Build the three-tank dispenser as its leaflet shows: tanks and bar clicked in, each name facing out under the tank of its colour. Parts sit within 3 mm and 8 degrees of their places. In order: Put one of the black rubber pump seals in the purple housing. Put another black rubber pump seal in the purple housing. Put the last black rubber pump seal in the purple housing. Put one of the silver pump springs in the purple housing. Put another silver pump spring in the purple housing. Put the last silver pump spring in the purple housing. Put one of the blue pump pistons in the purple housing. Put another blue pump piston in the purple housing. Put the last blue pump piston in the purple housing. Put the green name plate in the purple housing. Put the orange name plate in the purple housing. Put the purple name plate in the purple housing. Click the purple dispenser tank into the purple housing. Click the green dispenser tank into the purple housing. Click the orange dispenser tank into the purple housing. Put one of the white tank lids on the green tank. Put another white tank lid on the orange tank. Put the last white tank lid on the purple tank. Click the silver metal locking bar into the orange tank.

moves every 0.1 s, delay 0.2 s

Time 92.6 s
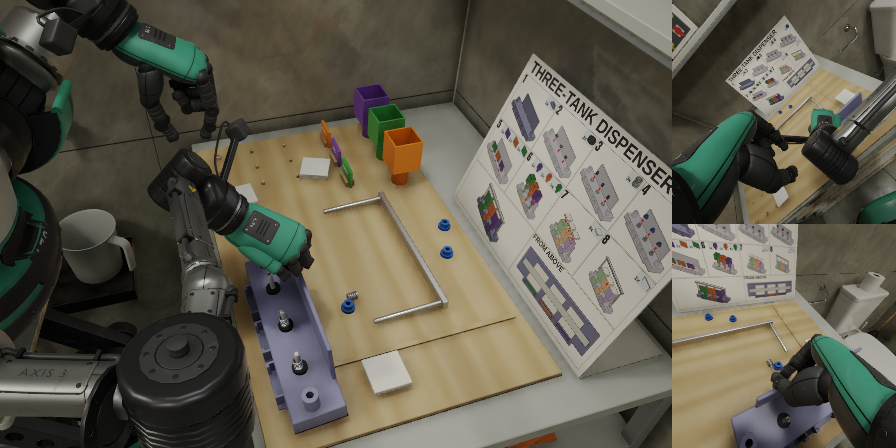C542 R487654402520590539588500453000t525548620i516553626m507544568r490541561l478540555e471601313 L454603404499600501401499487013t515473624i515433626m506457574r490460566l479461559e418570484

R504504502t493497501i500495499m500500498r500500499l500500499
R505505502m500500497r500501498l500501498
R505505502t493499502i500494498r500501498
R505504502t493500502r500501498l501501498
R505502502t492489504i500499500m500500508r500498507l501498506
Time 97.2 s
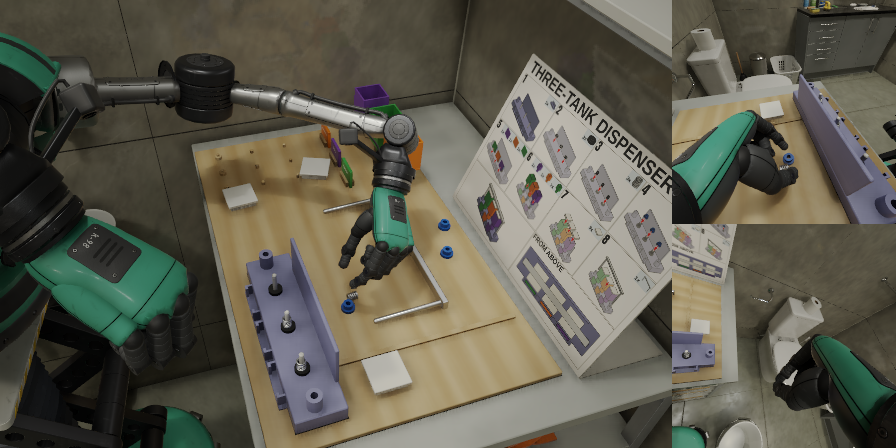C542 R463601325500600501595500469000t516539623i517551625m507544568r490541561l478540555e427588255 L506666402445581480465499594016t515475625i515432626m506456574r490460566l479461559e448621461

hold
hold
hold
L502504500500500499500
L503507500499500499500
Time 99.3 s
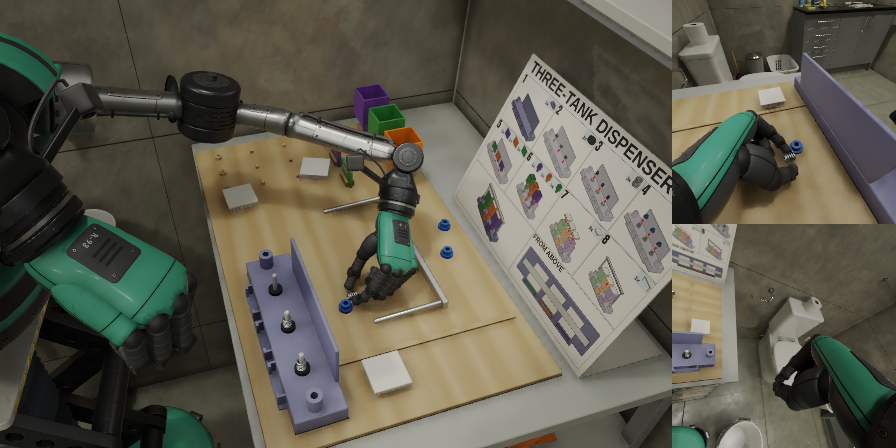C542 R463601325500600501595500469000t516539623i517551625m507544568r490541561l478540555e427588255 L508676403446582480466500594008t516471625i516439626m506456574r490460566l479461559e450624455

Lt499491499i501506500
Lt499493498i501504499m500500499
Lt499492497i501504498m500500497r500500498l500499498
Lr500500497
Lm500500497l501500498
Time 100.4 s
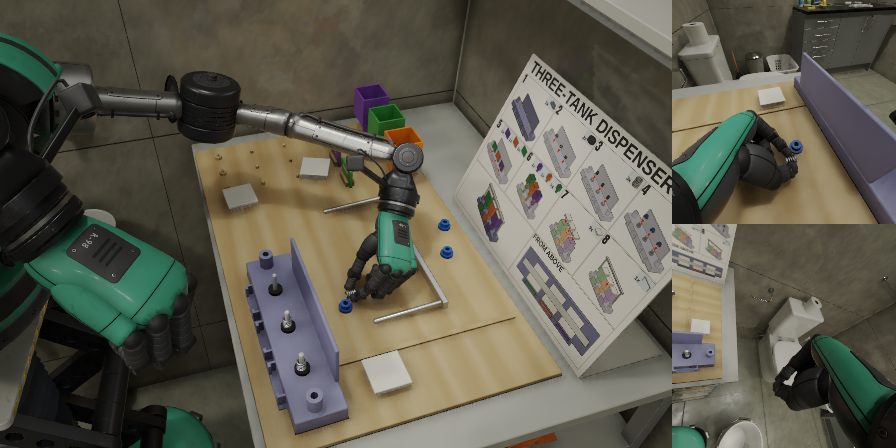C542 R463601325500600501595500469000t516539623i517550625m507544568r490541561l478540555e427588255 L508676402446582480466500594003t516469625i517445625m506456569r491460562l478460556e450624455

L500477500500501496500
L500473501500502491500t501494499
Rt500503499 L501479502501503486500
L502489502501504483500e491491521
L502497502501505481500
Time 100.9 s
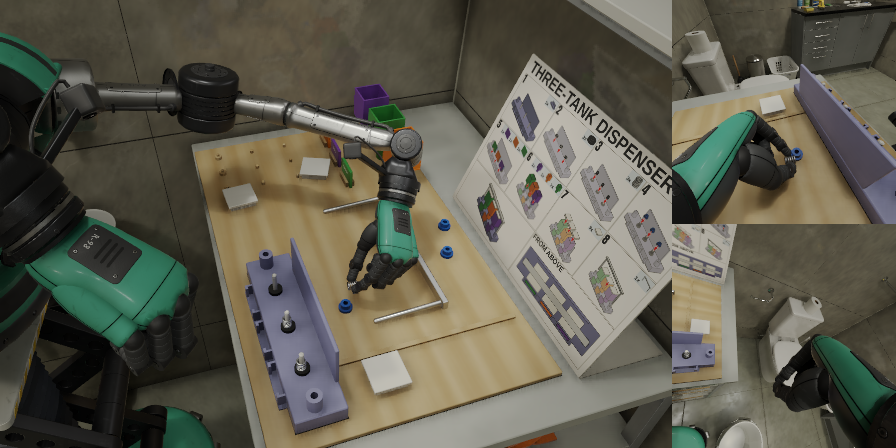C542 R463601325500600501595500469000t516538623i517550625m507544568r490541561l478540555e427588255 L508669402450585481468502595003t515468624i516444626m506456569r490459561l478460555e449621459

L502499502501505481500
L502500502502505481500t502494499
L502499502502505481500
Rt500503499 L502499502501505480500
L501500502501505480500
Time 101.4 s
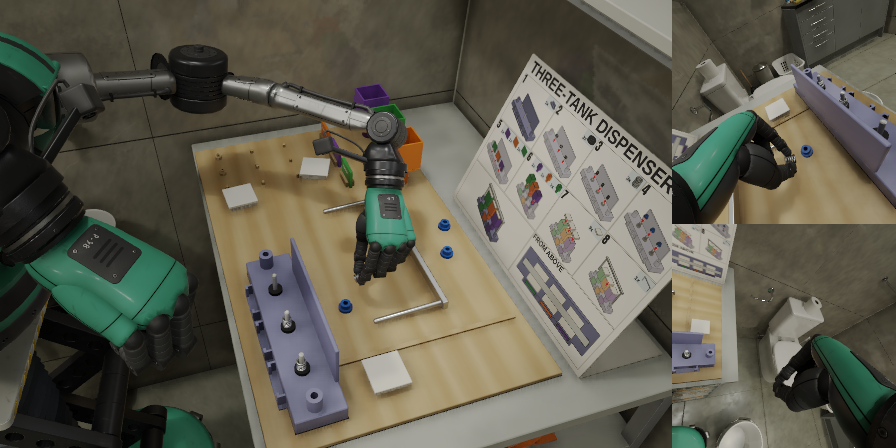C542 R463601325500600501595500469000t516538623i517550625m507544568r490541561l478540555e427588255 L510667403477596487477508597003t515468625i516444626m506456569r490459561l478460555e444619469

L501500502501505481500
L501500502502505481500e488498515
L502501503502505481500
L502500503501505480500
L501501502501505481500
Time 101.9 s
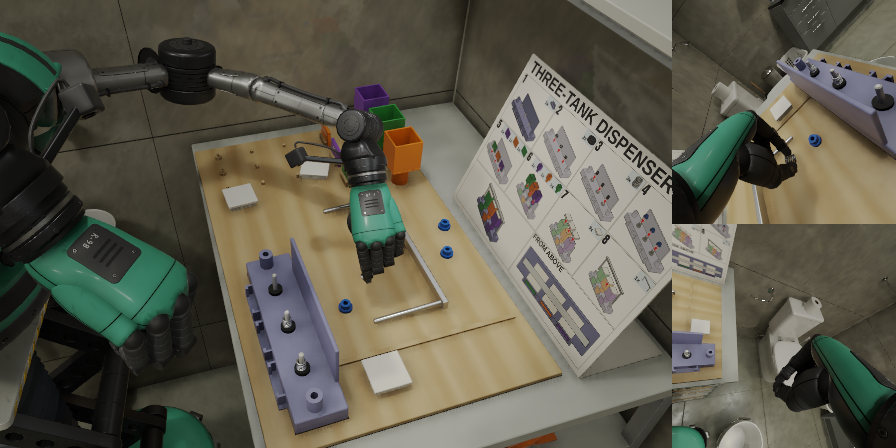C542 R463601325500600501595500469000t516538623i517550625m507544568r490541561l478540555e427588255 L512667405510599490488511599003t516468625i516444626m506456569r490459561l478460555e437619477

L501501502501505481500
L502502502502505481500
L502502503502505480500
L502502503502505480500
L502502503501505481500e487503510
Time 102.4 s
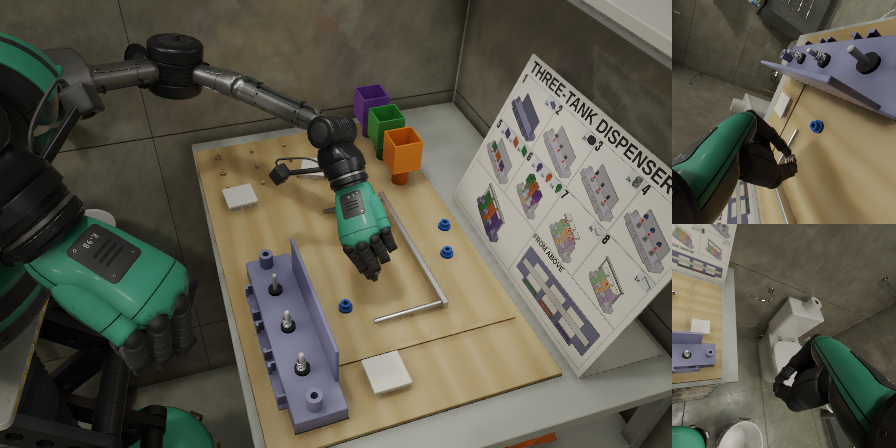C542 R463601325500600501595500469000t516538623i517550625m507544568r490541561l478540555e427588255 L515668406541591490501510599003t516468625i516444626m506456569r490459561l478460555e431621483

L502502503501505481500
L502503503501505481500
Ri500497499 L502506503502504481500
L502509502502504482500
L501515502501504486500
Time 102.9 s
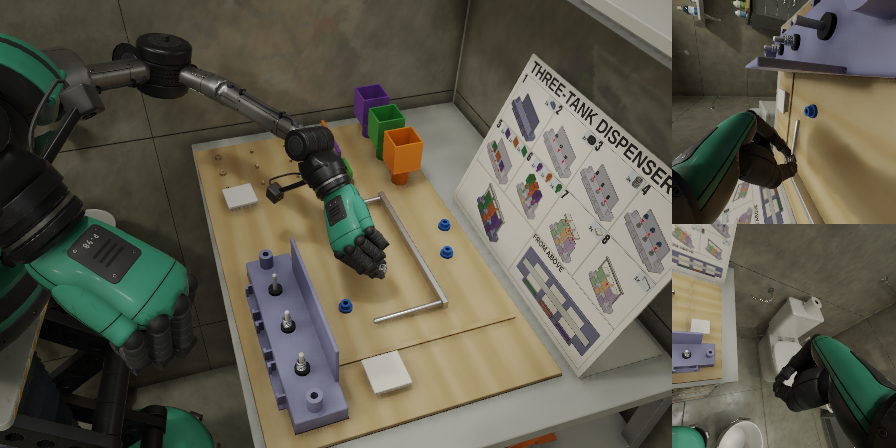C542 R463601325500600501595500469000t516538623i517550625m507544568r490541561l478540555e427588255 L517668407568572488512506599003t516468625i516444626m506456569r490459561l478460555e424624488

L500520501500503492500
Ri500498499 L500516501500501496500
hold
hold
Ri500499500
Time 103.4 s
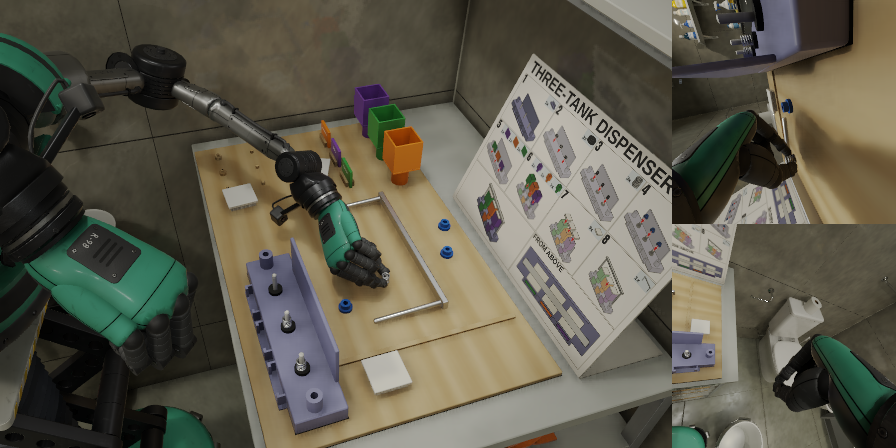C542 R463601325500600501595500469000t516538623i517550625m507544568r490541561l478540555e427588255 L518675408581557485517501599003t516468625i516444626m506456569r490459561l478460555e420629488

hold
L500500500
L500502500
L500503499
L500504499
L500503500
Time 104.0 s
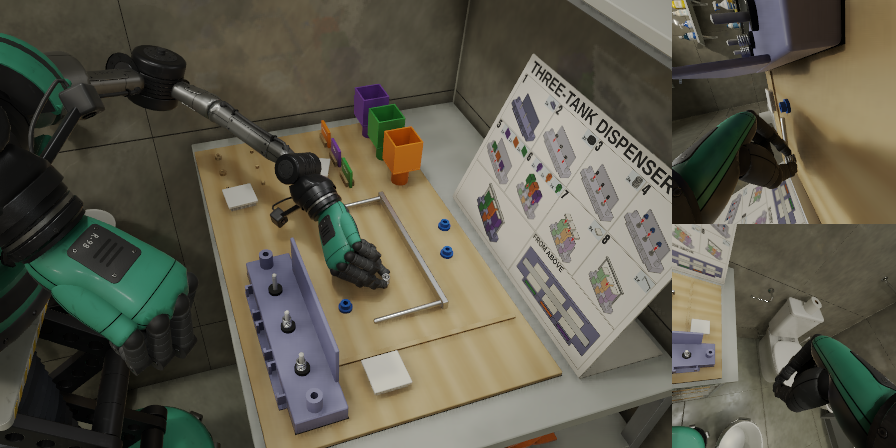C542 R463601325500600501595500469000t516538623i517550625m507544568r490541561l478540555e427588255 L518675408581557486517501599003t516468625i516444626m506456569r490459561l478460555e420630488

L500503500
L500503500
L500503500
L500503500501500501500
L500500500500500500500
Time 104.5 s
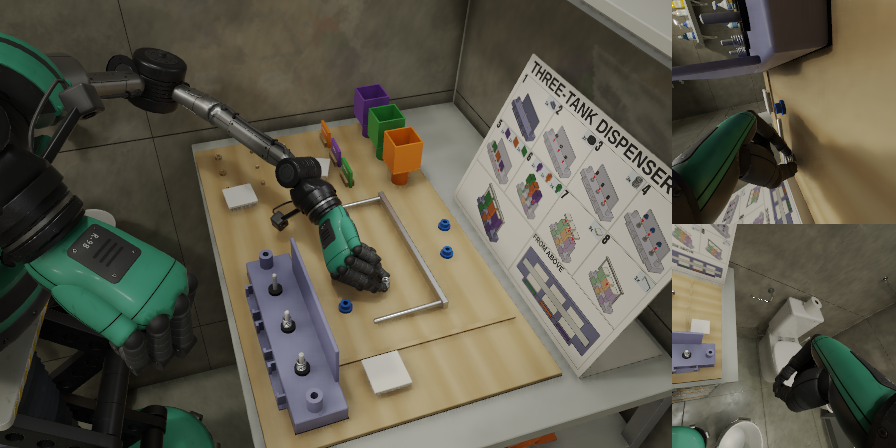C542 R463601325500600501595500469000t516538623i517550625m507544568r490541561l478540555e427588255 L518677408581557486517501599003t516468625i516444626m506456569r490459561l478460555e420631488

L500499500500500500500
hold
hold
hold
hold
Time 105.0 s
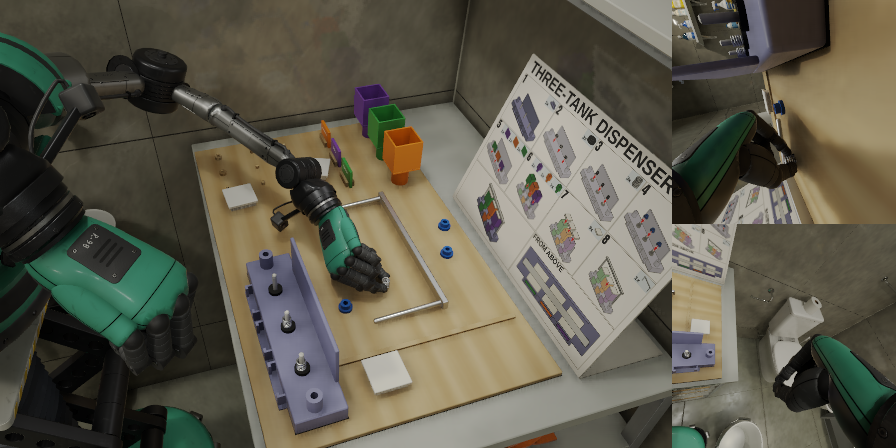C542 R463601325500600501595500469000t516538623i517550625m507544568r490541561l478540555e427588255 L518677408581557486517501599003t516468625i516444626m506456569r490459561l478460555e420631488

Lt501496499i500504499
Lt500499500i500501500
Lt500501500i500499500
Lt500501500i500499500
Lt500502500i500498500
Lt500503500i500497500
Lt500505500i499493500m500500501r500500501l500500501
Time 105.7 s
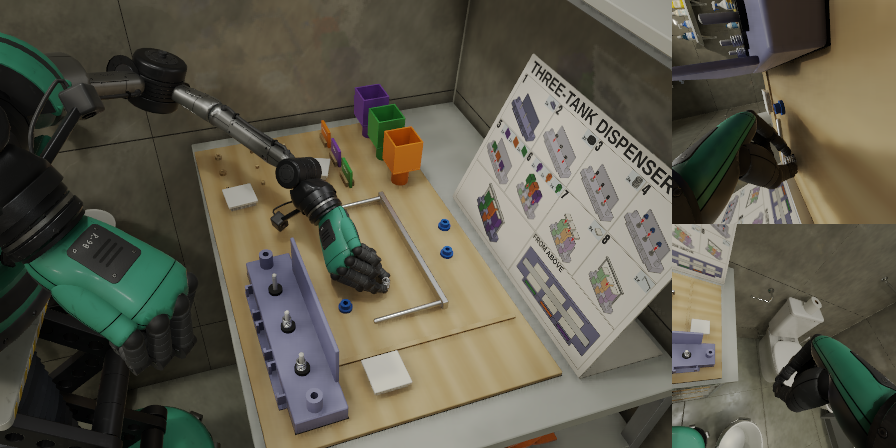C542 R463601325500600501595500469000t516538623i517550625m507544568r490541561l478540555e427588255 L518677408581557486517501599005t516469625i516443626m506456568r490459561l478460555e420631488

Lt500507499i499490499m500500502r500500502l500500502
Lt500503499m500501503r500501503l501501503
Lm500501503r500501503l501501503
Lm500500502r500500502
Lm500500502r500500502
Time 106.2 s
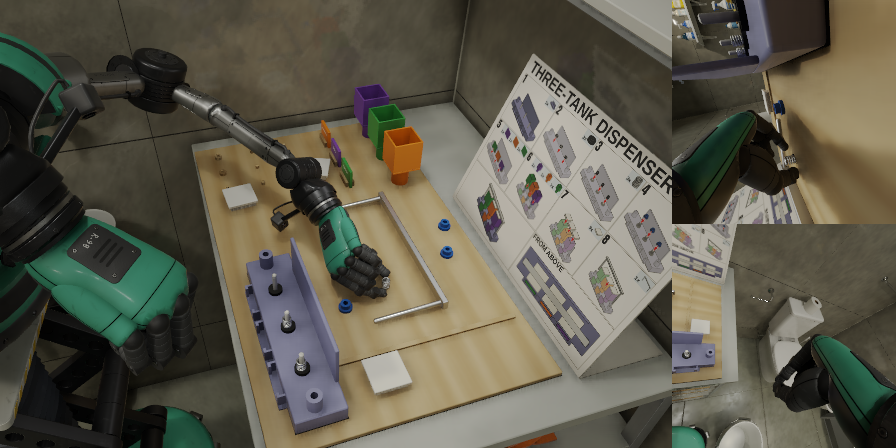C542 R463601325500600501595500469000t516538623i517550625m507544568r490541561l478540555e427588255 L518677408581557486517501599016t516476624i515433625m507457571r490460563l478461557e420631488

L499499500l500500501
L494494501m500500502r500500501
L489488502
L486482503
L486479503
L486474502
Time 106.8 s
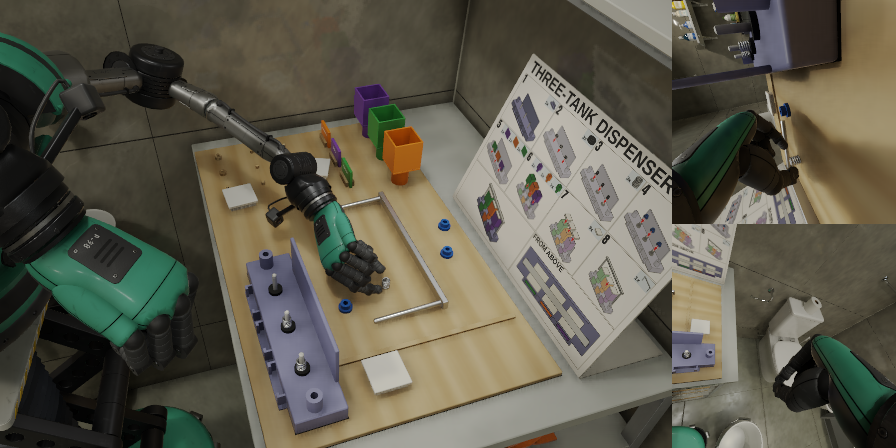C542 R463601325500600501595500469000t516538623i517550625m507544568r490541561l478540555e428588255 L515674408581557486517501599016t516475624i515432625m507457574r490460566l478461559e419629489

L487469502
L489468502
L491472502
L494483501
hold
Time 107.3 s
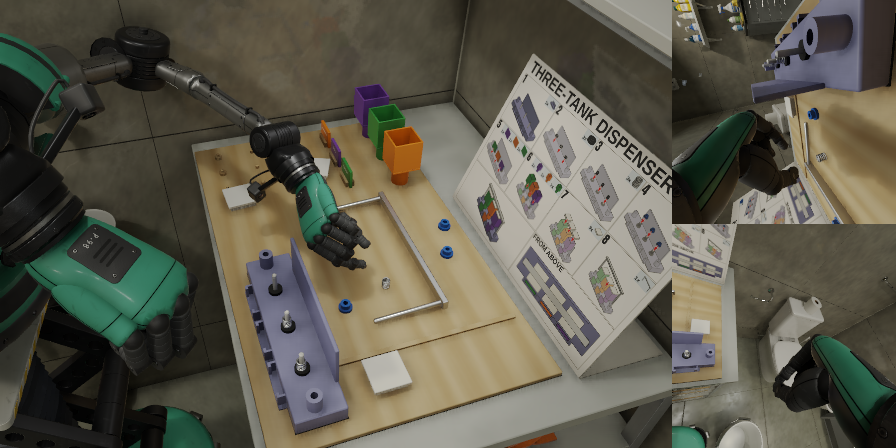C542 R463601325500600501595500469000t516538623i517550625m507544568r490541561l478540555e427588255 L509660409581557486517501599016t516475624i515432625m507457574r490460566l478461560e414623494

L500499500
hold
L500499500
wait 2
L500499500
hold
